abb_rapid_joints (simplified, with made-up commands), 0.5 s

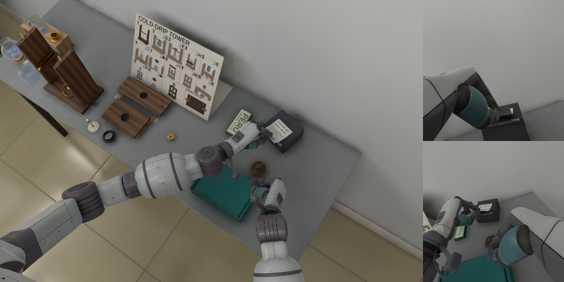R joints 31 44 -23 112 40 -53 80, 688 -206 137, 18 72 -67, 88 -43 -21, 0, tips 21 48 154, 25 64 155, 9 54 92. L joints 58 10 -55 75 -29 -26 84, 881 -166 123, 57 -44 -70, -75 8 -66, 0, tips 22 -47 152, 25 -63 155, 9 -54 87. Torso joints 506. Base. Camera 290 -377 1461, 33 26 -91, 46 -88 -9
T_ROB_R: MoveAbsJ [30.8,44.3,-22.6,112.2,39.8,-53.1,80.0], v10, fine, tool0;
T_ROB_R: g_MoveTo 0.0;
T_ROB_R: Set_thumb [21.3,48.1,153.9];
T_ROB_R: Set_index [25.2,64.4,155.1];
T_ROB_R: Set_middle [8.8,54.1,91.9];
T_ROB_L: MoveAbsJ [57.7,10.5,-55.5,74.7,-28.8,-25.7,83.6], v10, fine, tool0;
T_ROB_L: g_MoveTo 0.0;
T_ROB_L: Set_thumb [21.6,-47.2,152.4];
T_ROB_L: Set_index [25.5,-62.9,154.5];
T_ROB_L: Set_middle [8.7,-54.3,87.4];
Set_torso [506.2];
Set_base [0.0,0.0,0.0];

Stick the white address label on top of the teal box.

T_ROB_R: MoveAbsJ [30.8,44.3,-22.6,112.3,39.7,-53.2,80.1], v10, fine, tool0;
T_ROB_R: g_MoveTo 0.4;
T_ROB_R: Set_thumb [21.0,51.6,152.9];
T_ROB_R: Set_index [25.2,62.3,155.0];
T_ROB_R: Set_middle [8.8,54.1,90.9];
T_ROB_L: MoveAbsJ [61.4,14.0,-58.6,82.0,-20.7,-31.9,80.5], v150, fine, tool0;
T_ROB_L: g_MoveTo 0.5;
T_ROB_L: Set_thumb [21.7,-53.0,150.8];
T_ROB_L: Set_index [26.3,-55.4,151.5];
T_ROB_L: Set_middle [8.7,-54.3,79.6];
Set_base [-0.2,0.1,0.0];
